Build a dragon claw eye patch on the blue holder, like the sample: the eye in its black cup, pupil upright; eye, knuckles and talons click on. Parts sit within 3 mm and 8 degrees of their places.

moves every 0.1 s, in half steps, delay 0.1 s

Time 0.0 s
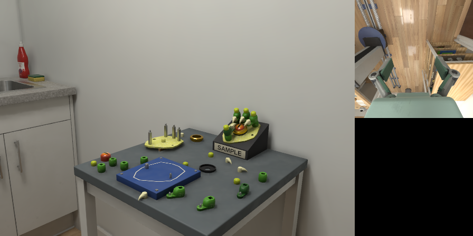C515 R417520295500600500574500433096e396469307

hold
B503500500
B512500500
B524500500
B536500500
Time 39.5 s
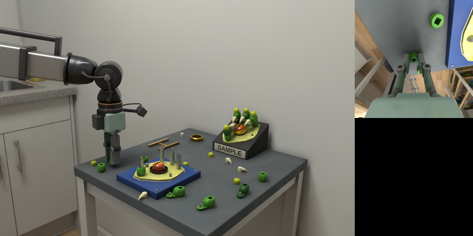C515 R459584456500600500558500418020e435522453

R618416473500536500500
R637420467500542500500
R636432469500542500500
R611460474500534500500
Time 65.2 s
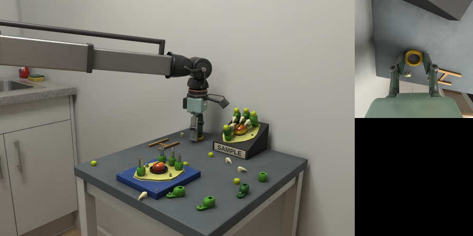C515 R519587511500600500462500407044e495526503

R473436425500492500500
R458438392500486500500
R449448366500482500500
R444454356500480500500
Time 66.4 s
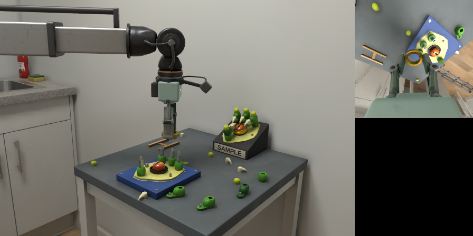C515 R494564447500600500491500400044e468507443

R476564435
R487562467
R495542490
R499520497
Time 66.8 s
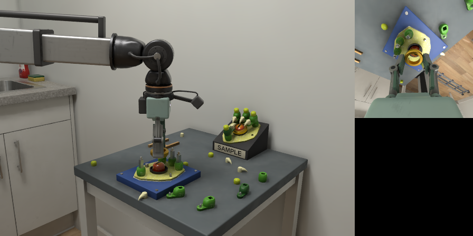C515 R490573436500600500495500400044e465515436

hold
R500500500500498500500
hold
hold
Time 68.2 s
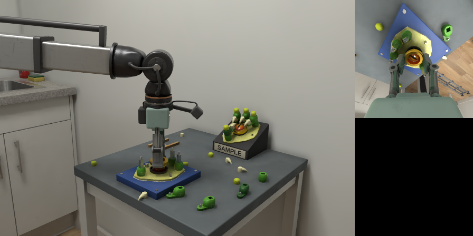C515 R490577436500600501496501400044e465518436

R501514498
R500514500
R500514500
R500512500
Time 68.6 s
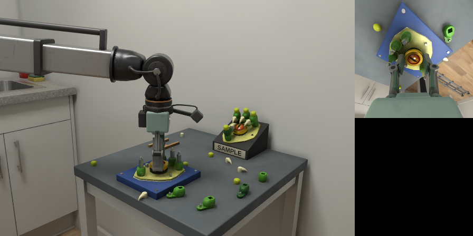C515 R490580435500600501496501400044e465520436

hold
hold
hold
R500500500499500502510
R500500500499500502506
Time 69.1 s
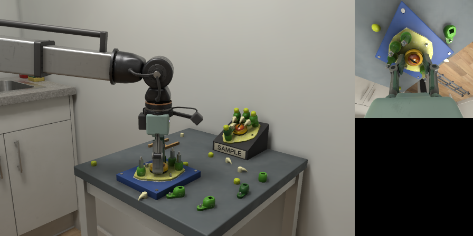C515 R490580435500600501496501400044e466521436

hold
hold
R501496498
R506472496499498497500
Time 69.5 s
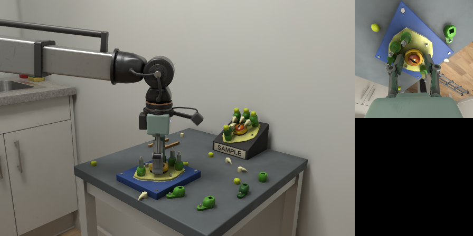C515 R490580435499600501496501400050e466521436

R515450484499492497494
R543452455499474497500
R576472420500458500494
R600494397500444500500
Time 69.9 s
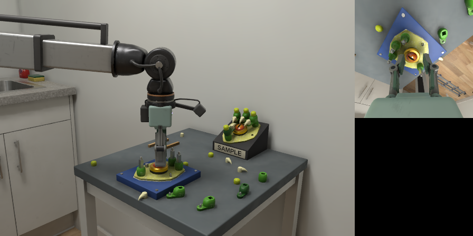C515 R494574431500600500505500400041e471515430

R607508391500440500496
R601516395500442500500
R591522404500448500500
R569530426498460499500
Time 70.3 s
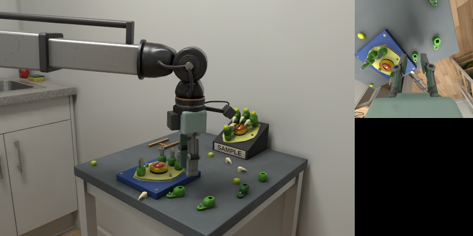C515 R512575413500600501538501408033e489517414

R547532452498474499500
R525522475498486499500
R511510489
hold
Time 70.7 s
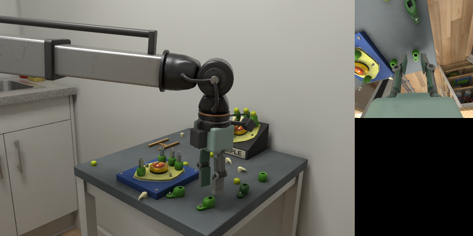C515 R520579404500600500552500415033e496520408

hold
hold
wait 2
R500516500
R501530498
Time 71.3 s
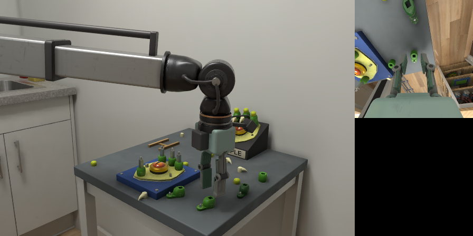C515 R520580404500600500552500415033e496521409

R501536498
R500534500
hold
R500510500
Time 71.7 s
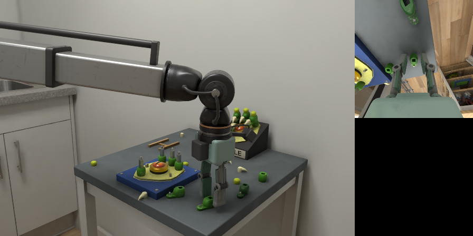C515 R520586404500600500552500415033e496526408

R500502500
R500500500500500500476
R500500500
hold
hold
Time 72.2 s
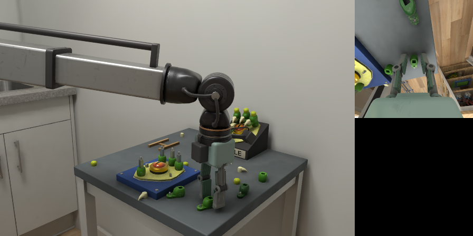C515 R520586404500600500552500415029e496526408

hold
hold
hold
hold
R492474514500496500500
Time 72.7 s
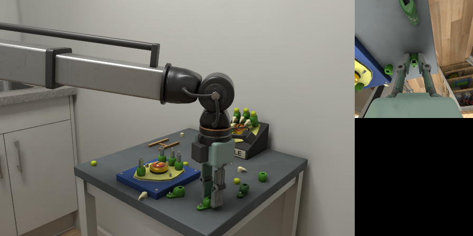C515 R520586404500600500552500415019e496526408

R482448536500492500500
R464428572500486500500
R447426604500480500500
R435430627500476500500
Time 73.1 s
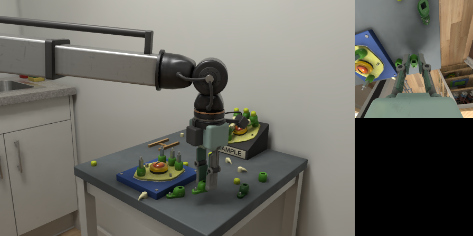C515 R515576414500600500558500419019e490517418

R430434636500474500500
R431444634502476501500
R437456624502476501500
R450484594502482501500
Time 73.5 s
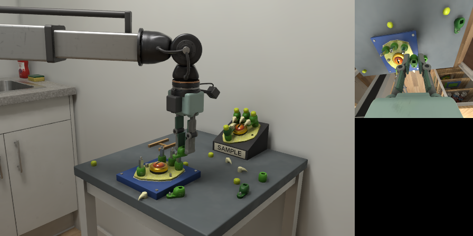C515 R503566437500600500570500428019e478508438

R468508565502488501500
R483516532
R494512515
hold
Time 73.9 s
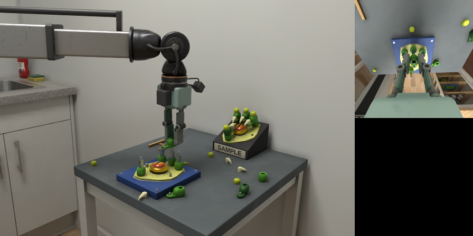C515 R499567445500600500573500432019e474509445

hold
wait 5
R500502500
R501506498502498501500
R501510498
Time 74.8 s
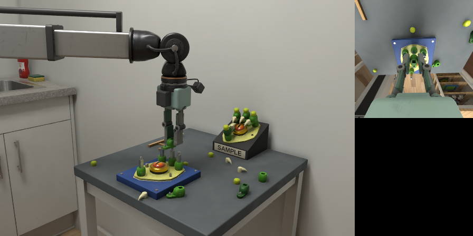C515 R499567446500600501574501432019e474510445

R501514498
R500514500
R500514500
R500512500
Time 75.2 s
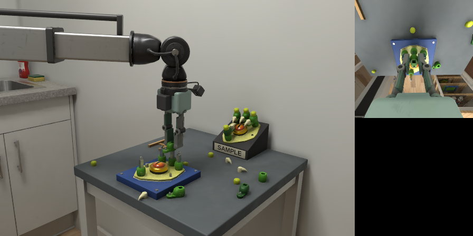C515 R499570445500600501574501433019e475512444

R500512500
R500512500
R500514500
R500514500
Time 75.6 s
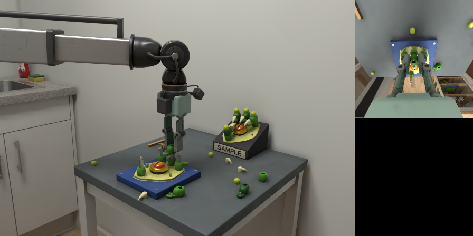C515 R499572445500600501574501433019e475514444

R500514500
R500514500
R500514500
R500512500
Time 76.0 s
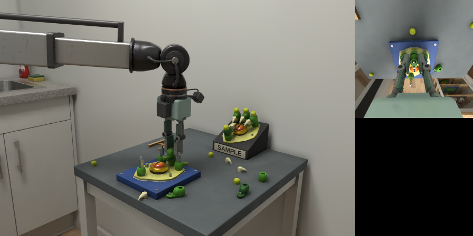C515 R499574445500600501574501433019e475516444

hold
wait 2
R500500500500500500510
R500500500500500500506
hold
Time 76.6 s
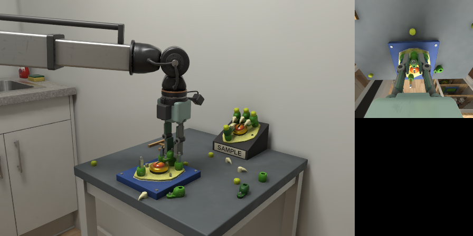C515 R499575445500600501574501433019e475517444

hold
hold
hold
R501486498
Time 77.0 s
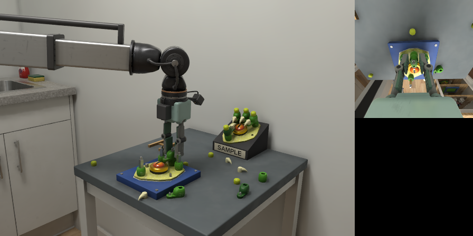C515 R499575445500600501574501433026e475517444

R501458498498502499500
R501442486498518499500
R506444464498546499503
R507466443498572499504
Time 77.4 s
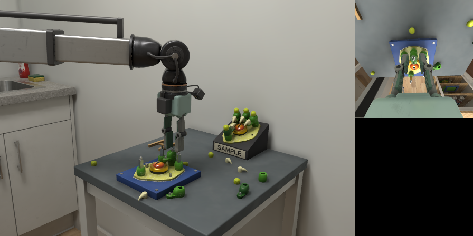C515 R499569444500600501570500429026e475510442

R509490433500588500500
R510508429500592500500
R511520427500594500500
R511526427500594500505
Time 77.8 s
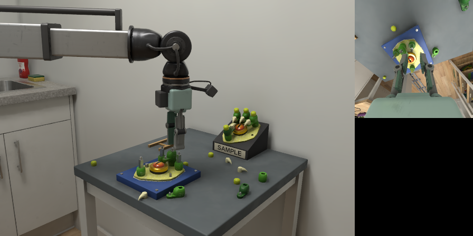C515 R501567433500600500527500404030e476509432

R511530427500596500500
R510534431500592500500
R510540435500584500500
R508544447500568500500
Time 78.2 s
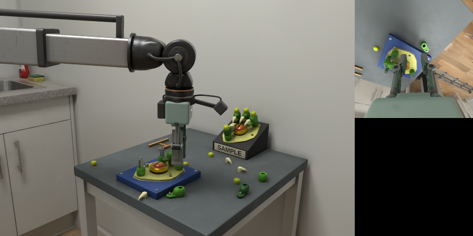C515 R503572420500600500471500404034e478515422

R506544464500548500500
R502536479499530502500
R502522490
hold
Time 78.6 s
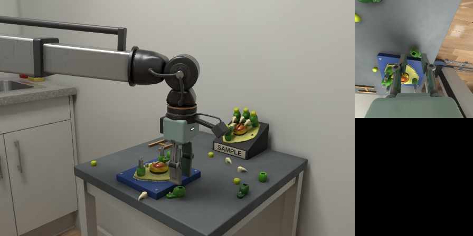C515 R504579414500600500446500416034e479520417

hold
hold
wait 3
R500512500500496500500
R500526500500492500500
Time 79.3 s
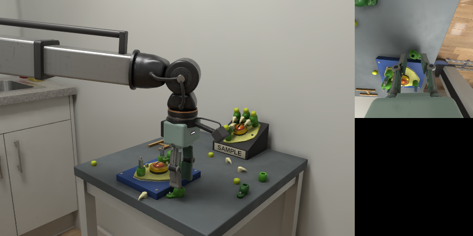C515 R504580414500600500445500416034e479521417

R500532500
R500530500
R500520500
R500510500
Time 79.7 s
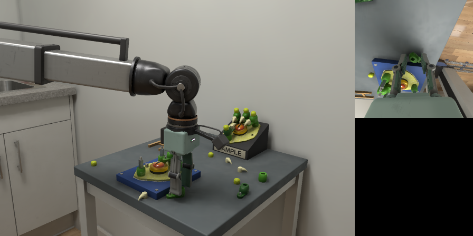C515 R504585414500600500448500415035e479525417

hold
hold
R500500500500500500479
hold
hold
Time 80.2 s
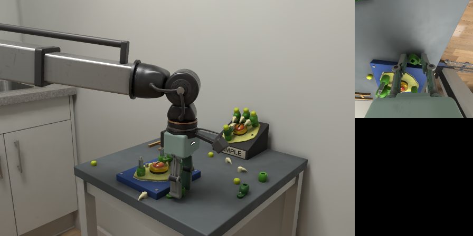C515 R504586414500600500448500415033e479526417

hold
hold
hold
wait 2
R499472502
